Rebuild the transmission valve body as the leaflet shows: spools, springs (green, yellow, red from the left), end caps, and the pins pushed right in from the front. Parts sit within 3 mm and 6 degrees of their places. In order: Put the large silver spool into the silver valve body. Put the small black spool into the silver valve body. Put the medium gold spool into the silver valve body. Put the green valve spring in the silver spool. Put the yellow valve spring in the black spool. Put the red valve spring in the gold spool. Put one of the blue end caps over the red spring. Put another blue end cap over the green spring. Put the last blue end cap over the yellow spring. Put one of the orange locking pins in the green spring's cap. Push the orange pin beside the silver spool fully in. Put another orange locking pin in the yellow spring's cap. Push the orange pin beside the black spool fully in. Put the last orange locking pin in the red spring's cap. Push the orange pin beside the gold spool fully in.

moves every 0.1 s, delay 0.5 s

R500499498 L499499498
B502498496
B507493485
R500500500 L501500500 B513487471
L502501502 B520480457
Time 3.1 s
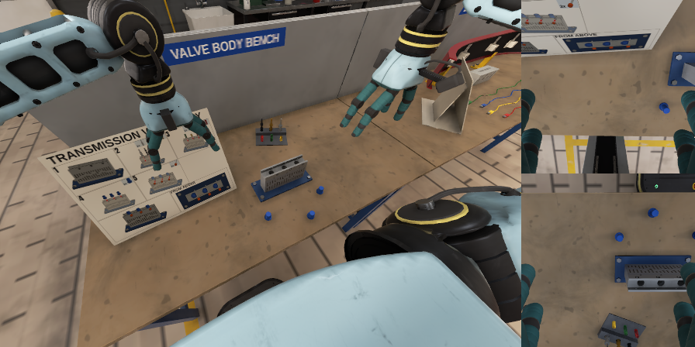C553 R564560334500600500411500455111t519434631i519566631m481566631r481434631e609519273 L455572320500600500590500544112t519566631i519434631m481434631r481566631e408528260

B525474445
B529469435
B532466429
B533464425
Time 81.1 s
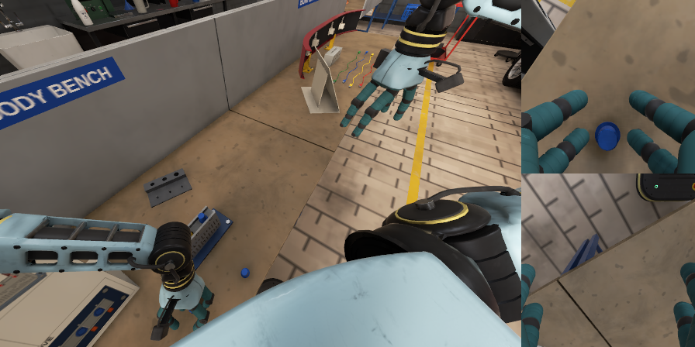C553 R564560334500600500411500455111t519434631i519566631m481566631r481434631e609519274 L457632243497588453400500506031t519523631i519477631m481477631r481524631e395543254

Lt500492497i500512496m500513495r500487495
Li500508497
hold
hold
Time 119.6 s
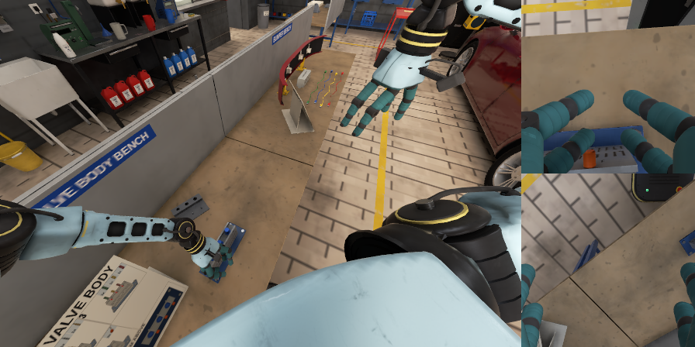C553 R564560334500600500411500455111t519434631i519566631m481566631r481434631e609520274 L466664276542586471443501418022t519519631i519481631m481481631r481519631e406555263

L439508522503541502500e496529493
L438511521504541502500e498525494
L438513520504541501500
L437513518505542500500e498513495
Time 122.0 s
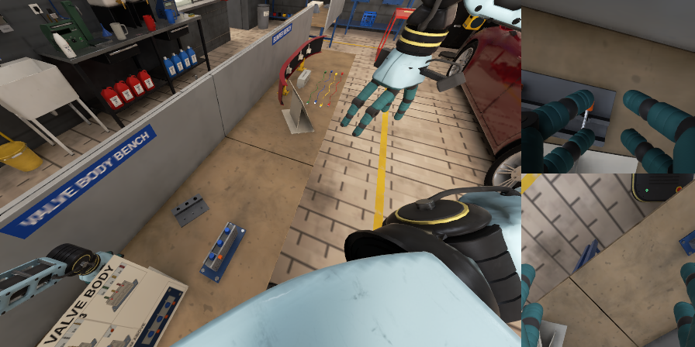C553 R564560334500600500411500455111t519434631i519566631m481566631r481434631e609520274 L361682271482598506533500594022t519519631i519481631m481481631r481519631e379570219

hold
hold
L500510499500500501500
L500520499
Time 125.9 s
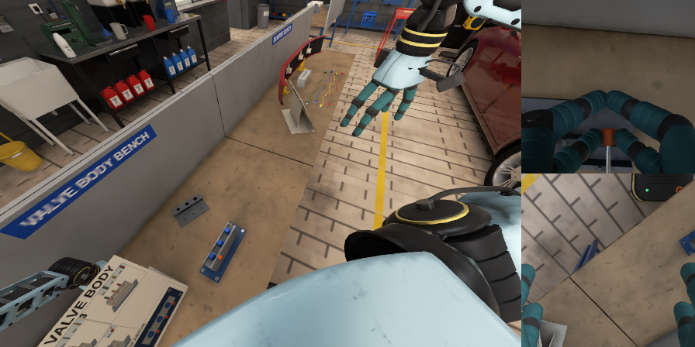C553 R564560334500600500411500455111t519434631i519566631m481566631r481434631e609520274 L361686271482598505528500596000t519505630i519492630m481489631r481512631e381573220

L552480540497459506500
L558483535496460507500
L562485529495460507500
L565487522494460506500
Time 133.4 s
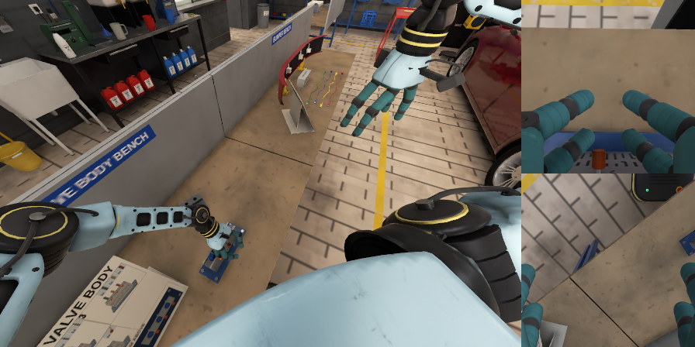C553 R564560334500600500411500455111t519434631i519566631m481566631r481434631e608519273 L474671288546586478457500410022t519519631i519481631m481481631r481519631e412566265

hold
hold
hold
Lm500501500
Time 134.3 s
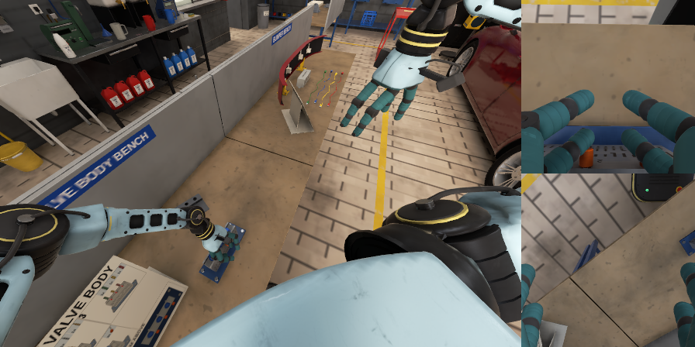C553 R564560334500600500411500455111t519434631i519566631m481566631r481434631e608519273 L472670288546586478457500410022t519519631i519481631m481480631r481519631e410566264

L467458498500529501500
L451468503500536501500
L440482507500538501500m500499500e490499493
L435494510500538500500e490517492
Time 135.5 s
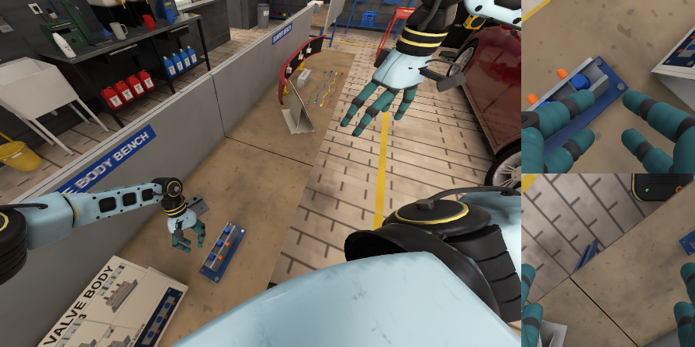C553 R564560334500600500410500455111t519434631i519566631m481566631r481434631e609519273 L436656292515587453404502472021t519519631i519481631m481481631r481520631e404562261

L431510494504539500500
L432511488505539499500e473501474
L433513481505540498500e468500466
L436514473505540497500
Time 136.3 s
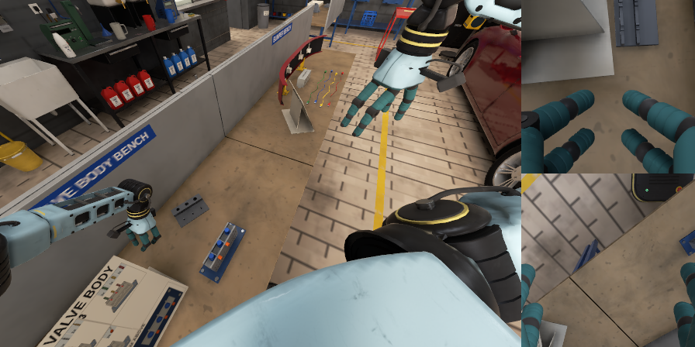C553 R564560334500600500411500455111t519434631i519566631m481566631r481434631e609519273 L390662292478591464417502556021t519519631i519481631m481481631r481520631e394565251

L461518444503541493500e480501431
L465519443503541493500
L470521444502541493500
L473524447501541493500e497503456
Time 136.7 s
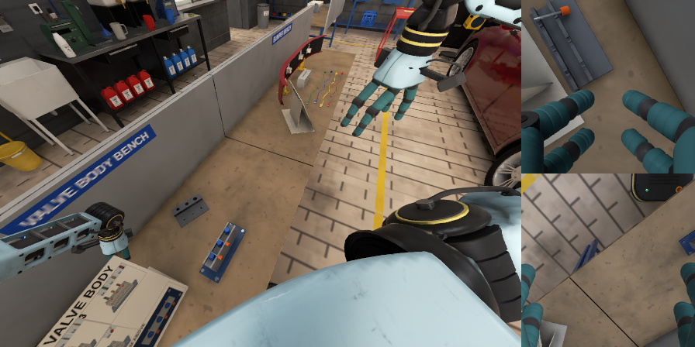C553 R564560334500600500411500455111t519434631i519566631m481566631r481434631e609519273 L370668281471594482452502588021t519519631i519481631m481481631r481520631e383565234

L476524455500538494500e500506468
L480523464500532496500e501507482
L485517476500523497500e502505491
L492510487500513499500
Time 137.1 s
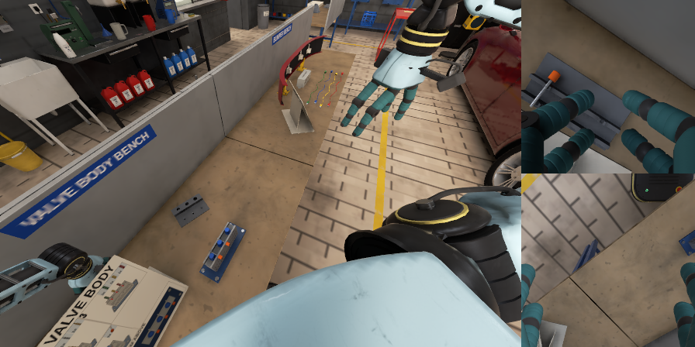C553 R564560334500600500411500455111t519434631i519566631m481566631r481434631e609519274 L358675263474597498498501600021t519519631i519481631m481481631r481520631e377565213

hold
hold
hold
hold
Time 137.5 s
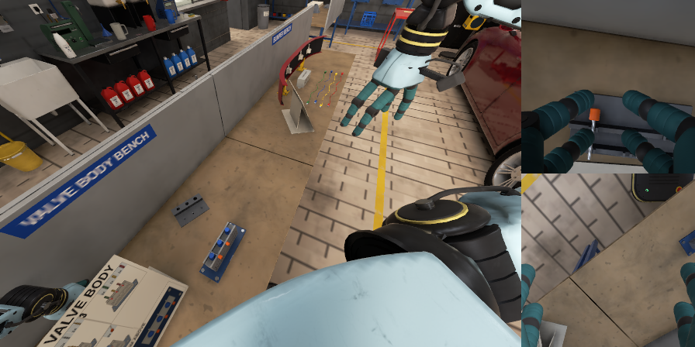C553 R564560334500600500410500455111t519434631i519566631m481566631r481434631e609519274 L351682251482598507537500593021t519519631i519481631m481481631r481520631e377567205

hold
hold
L502500499
hold
hold
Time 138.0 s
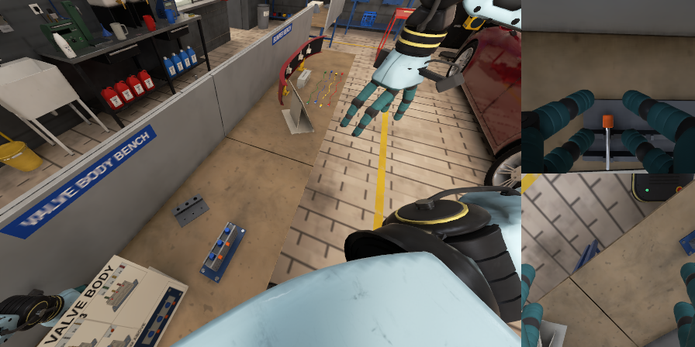C553 R564560334500600500411500455111t519434631i519566631m481566631r481434631e609519274 L350684249482598508541500591021t519519631i519481631m481481631r481520631e377568204

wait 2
L500510500
L500521500500501500500
L500526500
L500524499
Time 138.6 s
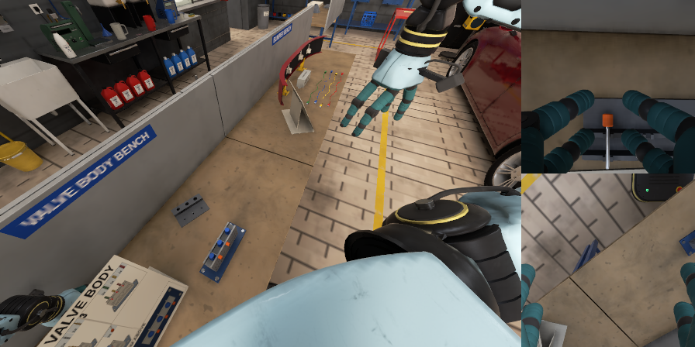C553 R564560334500600500411500455111t519434631i519566631m481566631r481434631e609519274 L350684249482598508541500591021t519519631i519481631m481481631r481520631e377568204

L500515499
hold
hold
L501500499
hold
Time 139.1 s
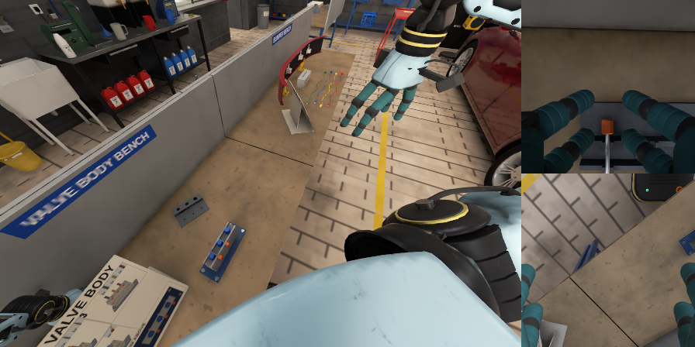C553 R564560334500600500411500455111t519434631i519566631m481566631r481434631e609519274 L350690250483598508542500591021t519519631i519481631m481481631r481520631e379573209

hold
Lt500495500i500505500m500505500r500496500
hold
Lt500495500i500505500r500496500
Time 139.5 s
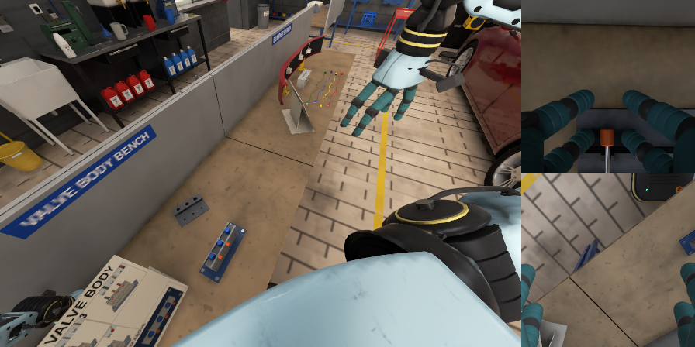C553 R564560334500600500411500455111t519434631i519566631m481566631r481434631e609519274 L350693250482598508542500591021t519519631i519481631m481481631r481520631e379574210

Lt500495500i500505500m500505500r500496500
Lt500495500i500505500m500505500r500496500
Lt500495500i500505500m500505500r500496500
Lt500495500i500505500m500505500r500496500
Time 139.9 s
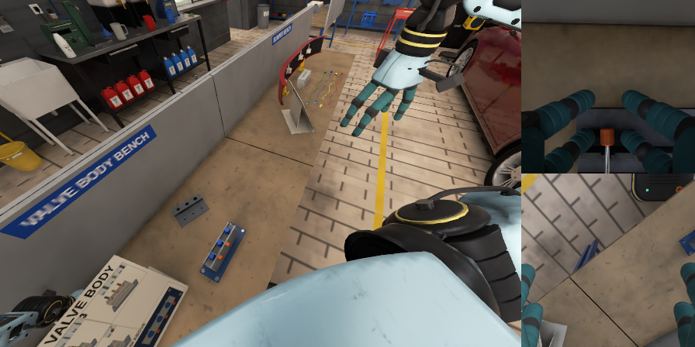C553 R564560334500600500410500455111t519434631i519566631m481566631r481434631e609519274 L350693250482598508542500591015t519516631i519484631m481483631r481517631e379574210

Lt500495500i500505500m500499500r500501500
Lt500495500i500505500m500499500r500501500
Lt500498499i500505498m500506498r500494498
Lt500494496i500511494m500513495r500487495
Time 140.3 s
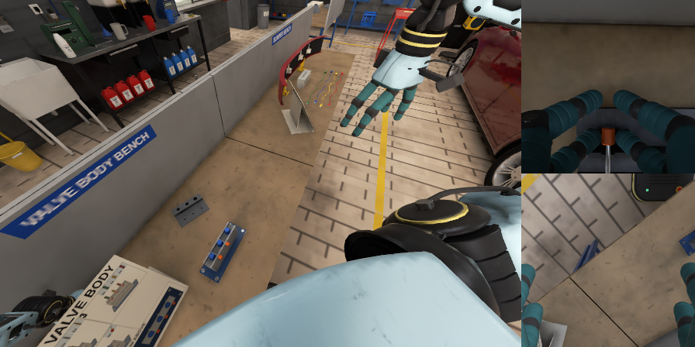C553 R564560334500600500411500455111t519434631i519566631m481566631r481434631e609519274 L350693250482598508542500591004t519510631i519489631m481487631r481514631e379574210

Lt500499498i500504497m500506498r500494498
hold
hold
hold
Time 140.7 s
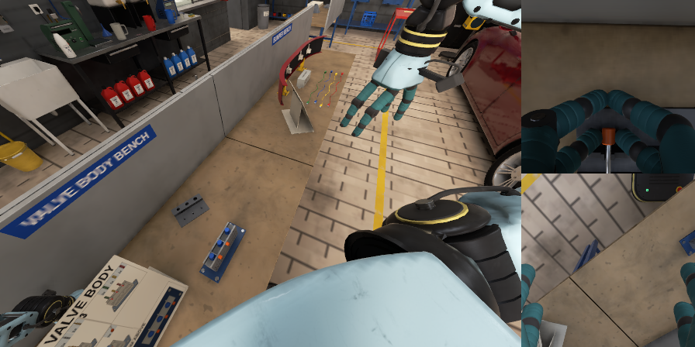C553 R564560334500600500411500455111t519434631i519566631m481566631r481434631e609519274 L350693250482598508542500591000t519506631i519493631m481488631r481513631e379574210

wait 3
L500490499500499500500
L502480501500497500500
L509472509500486499500
L518471519500474498500
L525472531499465498500
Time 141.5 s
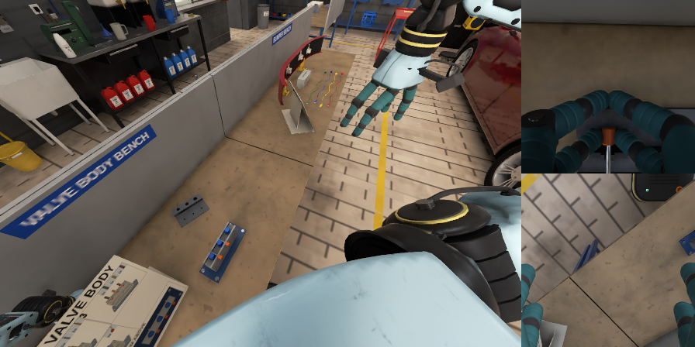C553 R564560334500600500411500455111t519434631i519566631m481566631r481434631e609519274 L350693250482598508542500591000t519507630i519494630m481489631r481513631e379574210

L529475541499461499500e500495524
L531478550499460501500e503499535
L534481554499461502500e506503544
L536484555499462503500
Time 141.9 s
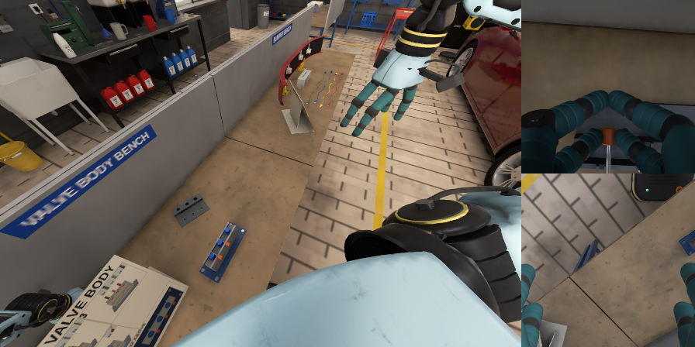C553 R564560334500600500411500455111t519434631i519566631m481566631r481434631e609519274 L353686252482598505530500596000t519507630i519493630m481489631r481513631e378569207

L540486554498463504500
L544488551498464504500
L549489547497464504500
L553490541496465505500
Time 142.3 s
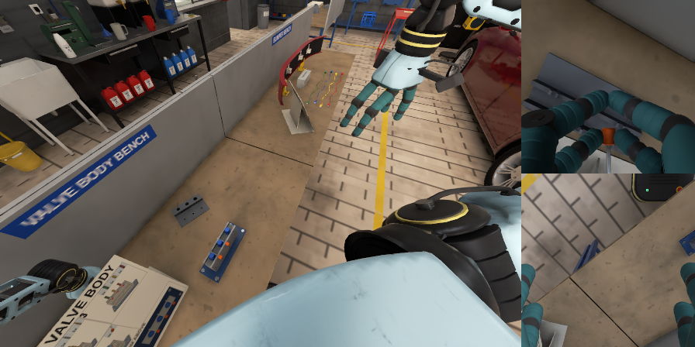C553 R564560334500600500411500455111t519434631i519566631m481566631r481434631e609519274 L362678267482598496484501599000t519507630i519494630m481489631r481513631e378569217

L557490536496465505500
L560490530496466504500
L562490525496466503500
L564489519495467503500
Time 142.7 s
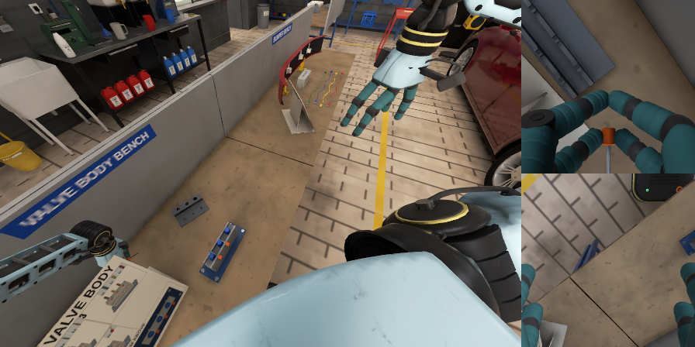C553 R564560334500600500411500455111t519434631i519566631m481566631r481434631e609519274 L376674284481597486445502583000t519507630i519494630m481489631r481513631e384571233

L565489514495467502500
L565488509495467502500
L565487506496466501500
L565487502496467500500e519501515
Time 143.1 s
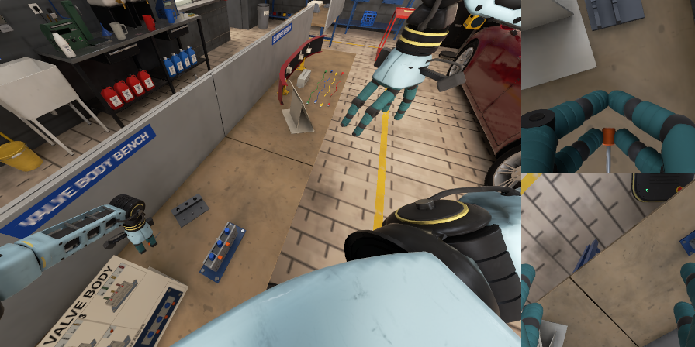C553 R564560334500600500411500455111t519434631i519566631m481566631r481434631e609519273 L396670295485595474416501554000t519507630i519494630m481489631r481513631e394575247

L565486500497467500500e516501512
L565486498497467500500
L565486498497467499500
L565487497497467498500
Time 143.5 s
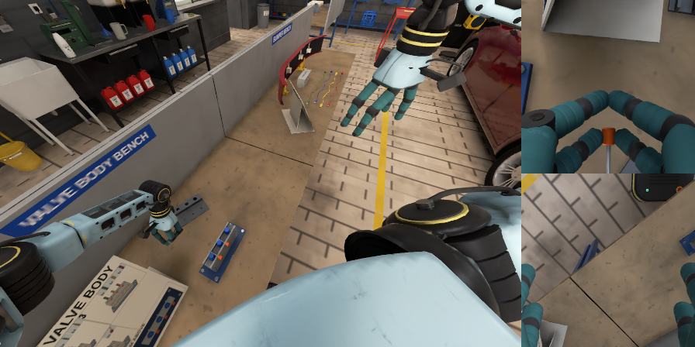C553 R564560334500600500411500455111t519434631i519566631m481566631r481434631e609519273 L418666300494593464402501518000t519507630i519494630m481489631r481513631e403577255

L565488497497466498500
L565490496497466498500
L563493496497467497500
L550497496498474497500
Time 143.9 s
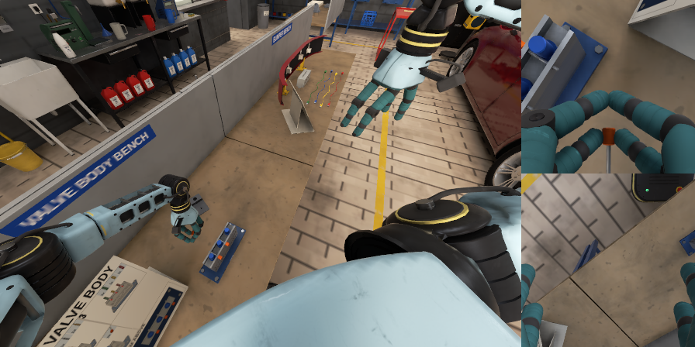C553 R564560334500600500411500455111t519434631i519566631m481566631r481434631e609519273 L441662300508592461402500480000t519507630i519494630m481489631r481513631e408578258

L535500497498481497500
L523503498499486498500
L519504499499488498500
L520503498500490498500e505502502
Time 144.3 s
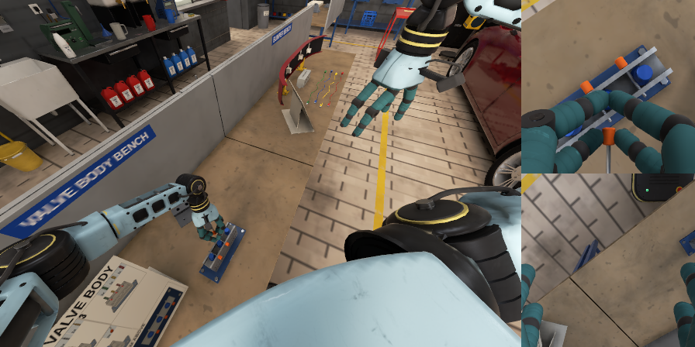C553 R564560334500600500411500455111t519434631i519566631m481566631r481434631e609519273 L463659299524590464417500444000t519507630i519494630m481489631r481513631e411580259

L531501494499493496500e511474519
L524505496499490498500e518447532
L522516501498482499500e524454529
L518526505498476499500e527476519
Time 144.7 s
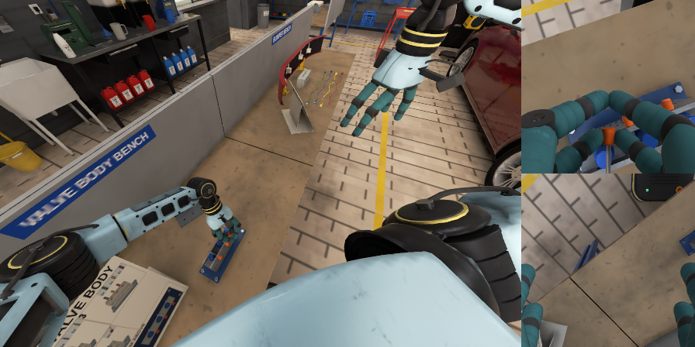C553 R564560334500600500411500455111t519434631i519566631m481566631r481434631e609519273 L474659299533589467430500429000t519507630i519494630m481489631r481513631e413583259

L514528506499479498500e522500508
L507524505500485498500
L500515503
L499507501500496499500
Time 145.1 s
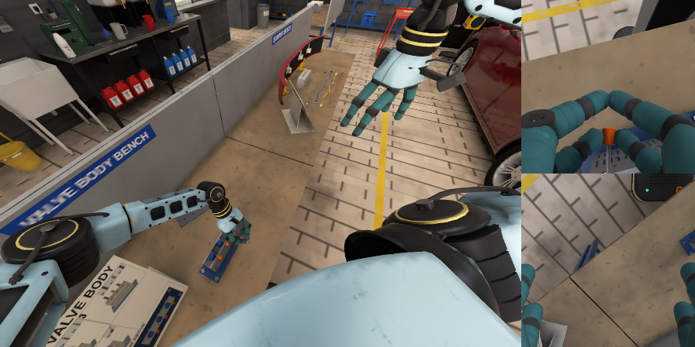C553 R564560334500600500410500455111t519434631i519566631m481566631r481434631e609519273 L483661298539587470439500421000t519507630i519494630m481489631r481513631e419571267

hold
hold
hold
hold
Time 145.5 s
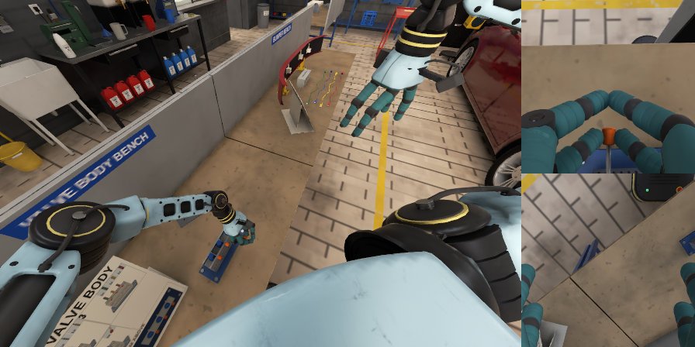C553 R563560334500600500411500455111t519434631i519566631m481566631r481434631e608519273 L487670300546586477456500410000t519507630i519494630m481489631r481513631e424572268

hold
L498500498
L498499498
L498499498
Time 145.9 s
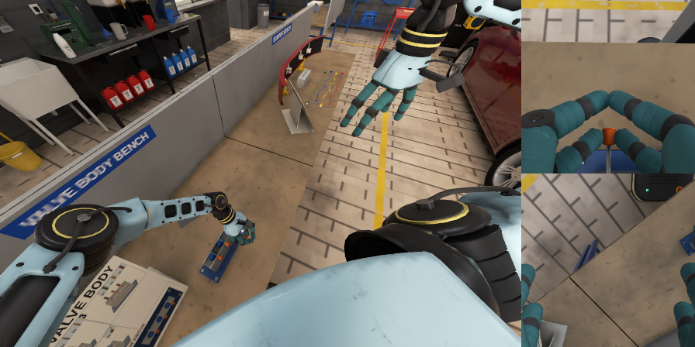C553 R564560334500600500410500455111t519434631i519566631m481566631r481434631e608519273 L487670301546586477457500410000t519507630i519494630m481489631r481513631e424573268

hold
hold
hold
L498500499501500500500
L497500500
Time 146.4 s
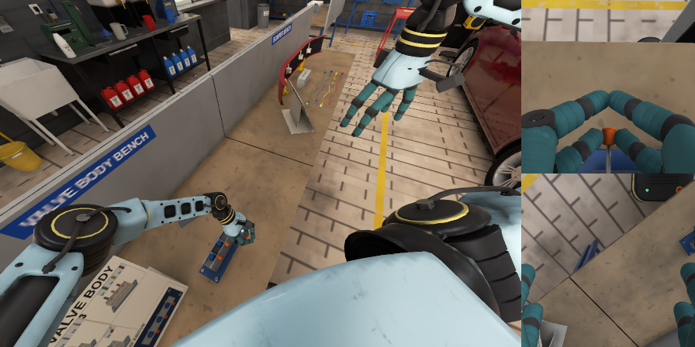C553 R564560334500600500411500455111t519434631i519566631m481566631r481434631e609519273 L487670300546586478457500410000t519507630i519494630m481489631r481513631e424573268

L496500501
L496499501
L495499501
L495499501
hold
L497500500
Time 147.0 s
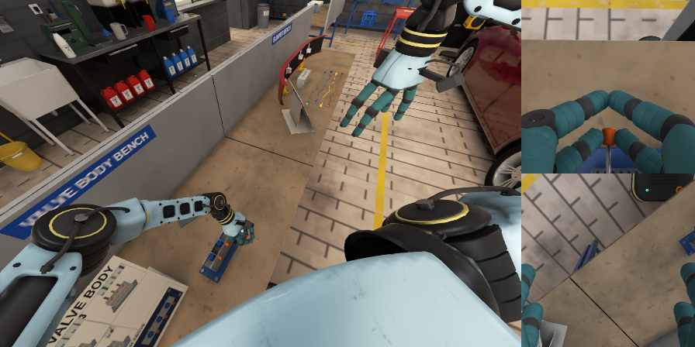C553 R564560334500600500411500455111t519434631i519566631m481566631r481434631e609519273 L486670301546586478457500410000t519507630i519494630m481489631r481513631e423573268

L498500499
hold
hold
hold
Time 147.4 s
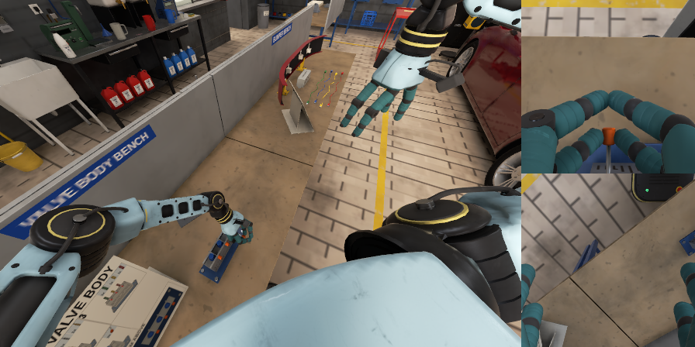C553 R564560334500600500411500455111t519434631i519566631m481566631r481434631e609519273 L485670302546586478457500410000t519507630i519494630m481489631r481513631e423573268

L494499501
L488499504
L484499506
L484500506
L486500505
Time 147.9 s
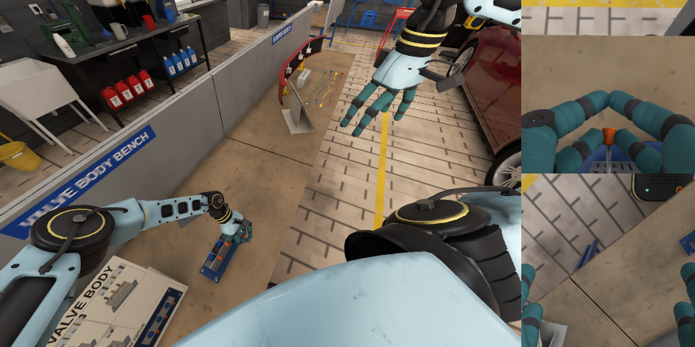C553 R564560334500600500411500455111t519434631i519566631m481566631r481434631e609519273 L484670302546586478457500410000t519507630i519494630m481489631r481513631e423573268

L489499504
L493499502
hold
hold
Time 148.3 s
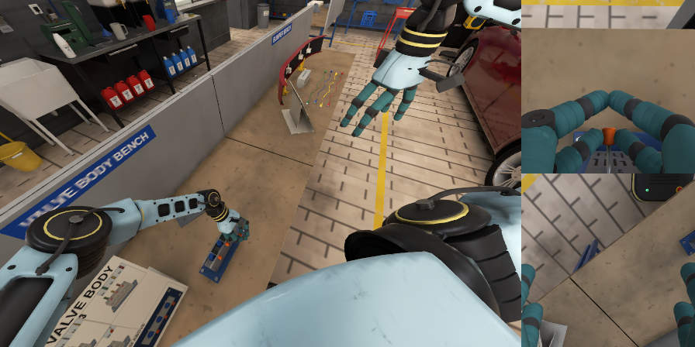C553 R564560334500600500411500455111t519434631i519566631m481566631r481434631e609519273 L480670304546586478457500410000t519507630i519494630m481489631r481513631e422573267

hold
Li500502499
Lt500502500i500499500m500502499r500498499
Lt500508501i500492501m500496500r500503500
